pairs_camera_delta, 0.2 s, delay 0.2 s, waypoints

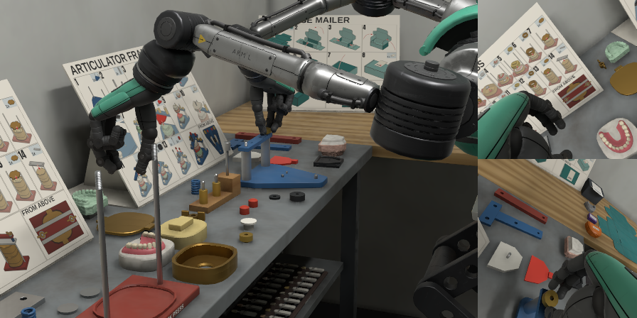R 60 -68 1660, 1 96 27, 59 -22 78, 18, tips 13 30 124, 23 66 125, 6 60 124, -10 43 56, -22 42 51. L -160 7 1122, 1 96 27, 92 9 -37, 28, tips 15 -26 124, 23 -69 125, 6 -68 125, -10 -40 66, -21 -39 59. Base. Camera 479, -1 -96 -27

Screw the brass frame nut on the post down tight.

R: position x=+0 y=+0 z=+0 rotation rx=+0.0 ry=-30.6 rz=-8.7 grip=+12 thumb thumb_x=+1 thumb_y=-6 thumb_z=+0 index index_x=+0 index_y=+4 index_z=+0 middle middle_x=+0 middle_y=+8 middle_z=+0 ring ring_x=+0 ring_y=-3 ring_z=+7 little little_x=+1 little_y=-3 little_z=+5 | L: position x=+0 y=+0 z=+0 grip=+1 thumb thumb_x=-1 thumb_y=+0 thumb_z=+0 index index_x=+0 index_y=+0 index_z=+0 middle middle_x=+0 middle_y=-1 middle_z=+0 ring ring_x=+0 ring_y=+0 ring_z=-1 little little_x=+1 little_y=+0 little_z=-1 | base forward=+0 left=+0 turn_left=+0.0
